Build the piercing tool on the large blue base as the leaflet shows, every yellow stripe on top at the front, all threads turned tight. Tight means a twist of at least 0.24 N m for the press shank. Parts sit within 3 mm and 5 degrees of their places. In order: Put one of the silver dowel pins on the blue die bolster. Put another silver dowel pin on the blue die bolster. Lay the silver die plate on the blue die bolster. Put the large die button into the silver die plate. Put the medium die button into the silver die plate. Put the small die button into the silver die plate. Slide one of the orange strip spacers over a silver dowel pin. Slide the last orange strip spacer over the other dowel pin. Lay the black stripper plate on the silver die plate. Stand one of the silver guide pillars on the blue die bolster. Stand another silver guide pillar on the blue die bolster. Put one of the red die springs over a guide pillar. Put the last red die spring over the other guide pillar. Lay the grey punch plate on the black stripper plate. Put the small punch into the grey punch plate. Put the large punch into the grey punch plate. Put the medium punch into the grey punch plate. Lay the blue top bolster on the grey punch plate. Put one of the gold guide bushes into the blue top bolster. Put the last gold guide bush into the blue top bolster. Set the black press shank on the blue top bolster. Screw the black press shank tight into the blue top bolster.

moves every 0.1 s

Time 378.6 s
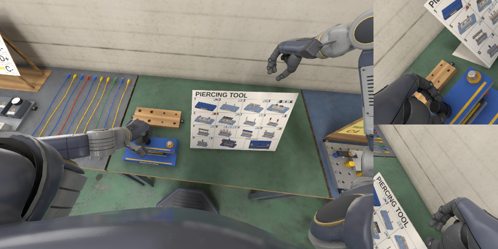C562 R572592344500600500464500593017t515531625i523563625m506563625r490540566l479539560e613588268 L458652315500600499460500408018t516470625i524438625m506438626r491460561l480460555e377570268 E508562

Ll500500498
Lt500495499i500503499m500503499r500500499l500500499
L500500499500498500500t501500500i501500499m500501500r500500502l500500501
L500500499500493500500t500501500i501499499m500499500r500500502
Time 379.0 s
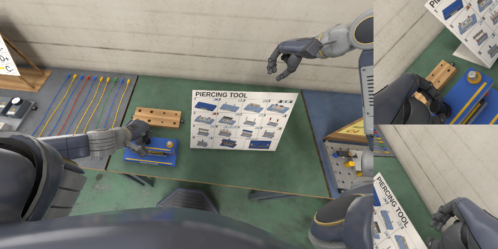C562 R572592344500600500464500593017t515531625i523563625m506563625r490540566l479539560e613588268 L458652315500600500461500408019t516471625i524437626m506437626r491460559l479460553e377571268 E508562

L500500499500486500500t500502500i500497500m500497500
L500500499501478501500t500503500i500496500m500496500
L500500499501470501500t500506500i500493500m500493500r500500501l501500502e518551489
L501499499500462500500i499495500r500500502l500500503
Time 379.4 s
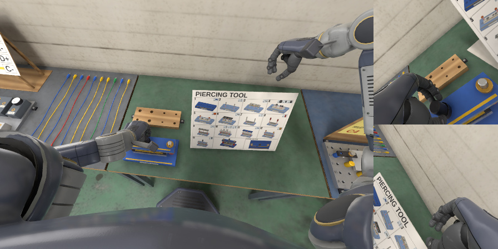C562 R572592344500600500464500593017t515531625i523563625m506563625r490540566l479539560e614588268 L458652315500600500493500400027t516475625i525433625m506432626r491460561l479460555e382586262 E508562

L501499499500455500500t500502500m500497500l500501504
L500500499500456501500r499500502l500500502
L500500499500464501500r499500502l500500502
L500500498500477501500
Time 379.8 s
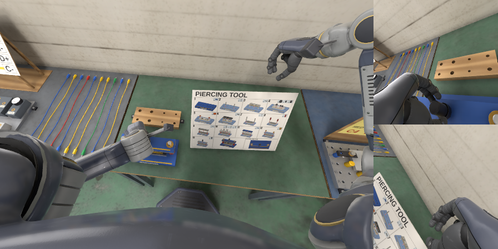C562 R572592344500600500464500593017t515531625i523563625m506563625r490540566l479539560e613588268 L458651315501600501552500415033t516477625i524430625m506429626r490460563l479461558e400611259 E508562

L499500498500490501500r500500502
Lr500500502
L499500499
hold
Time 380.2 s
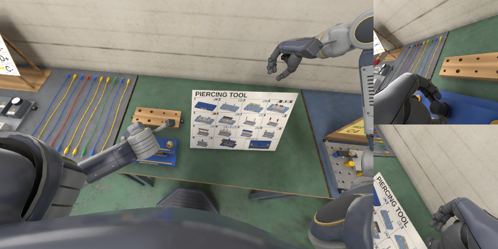C562 R572592344500600500464500593017t515531625i523563625m506563625r490540566l479539560e613588268 L458652315500600501559501420032t516477625i524430625m506429626r490460566l479461559e404614259 E508562

L500500499499501500500t499494500i500505500m500506500
L500500499499502500500
L500500499500504500500t500494500i500505500m500506500
L499499499500505500500t500495500i500506500m500506500
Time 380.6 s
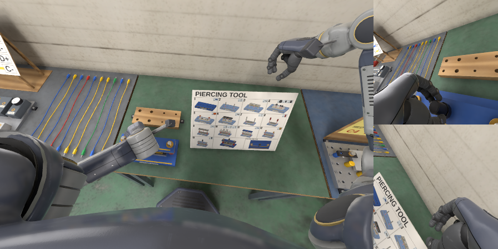C562 R572592344500600500464500593017t515531625i523563625m506563625r490540566l479539560e613588268 L458652315500600500557500418022t515472625i524435625m506435626r490460566l479461559e403614259 E508562

L498499499500508500500t500499500i500505500m500506500
L499500499500514500500i500506500m500501499
L499500499500522500500t500492498i500502499m500503498
L500500498500530499500t500486496i499504498m500505497r500499498l500500498
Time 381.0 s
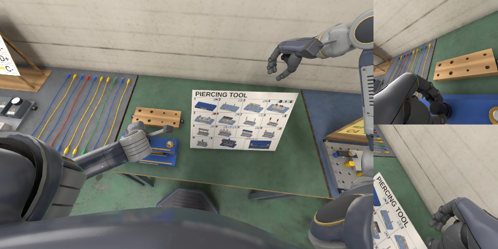C562 R572592344500600500464500593017t515531625i523563625m506563625r490540566l479539560e613588268 L457652315499600500538500407020t516472625i524438626m506437626r490460566l479461559e395606260 E508562

L500500498500533499500t500483495i499505497m500507497r500500497l501500497
L499499498500530500500t500483495i499507498
L499499499500522500500t500484495r500500497l501499498
Lm499508497r500500497l501500498
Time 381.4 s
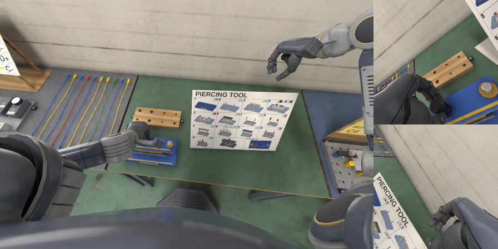C562 R572592344500600500464500593017t515531625i523563625m506563625r490540566l479539560e613588268 L457652315499600499496499400018t516469625i524437625m507437625r490460563l479460556e383588262 E508562

Ll500500498
Lt499487496i498506498m499507498r500500497l500500498
Lt498490497i498505498m500505498l500500498
Lr500499497l500499498
L499499499t499492498i499504499m500504499
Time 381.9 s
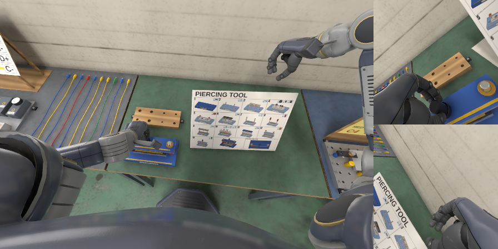C562 R572592344500600500464500593017t515531625i523563625m506563625r490540566l479539560e613588268 L457652315499600499494499400018t516470625i523437625m506437625r490460558l479460553e382587262 E508562

Lt500497500i500501500m500501500r500500501l500500501
Lt500501500i500499500m500499500
Lt500502500i500498500m500498500
Lt500503500i500497500m500497500
Lt500504500i500496500m500496500
